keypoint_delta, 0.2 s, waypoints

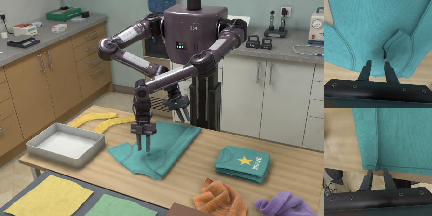R 74 928 1584, 36 91 -19, -81 40 42, 26. L -133 929 1339, -4 95 -30, 92 -8 -39, 32. Base. Camera 985, -2 47 88, 100 5 0

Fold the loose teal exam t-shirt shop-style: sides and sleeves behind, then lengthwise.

R499486500496504502495502503 L497486501500502503500501503 B500499500
